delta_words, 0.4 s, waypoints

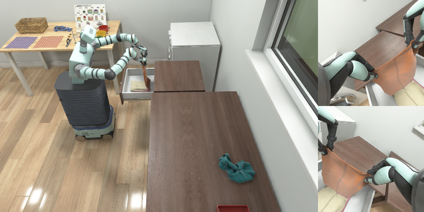R -179 1195 1789, 2 97 26, 100 -2 -1, 0, tips 14 34 105, 20 44 106, 3 41 106. L -179 1195 1921, 2 97 -26, -100 3 0, 0, tips 11 -30 105, 14 -41 105, 4 -41 106. Base. Camera 2169, -2 70 72, 100 3 0

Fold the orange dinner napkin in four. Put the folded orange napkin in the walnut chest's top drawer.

R left 35 down 25 tipleft 6t500517493i497488495m500495497 L left 35 down 26 tipleft 6 open 1t503482494i502510496m500505497 B500500500
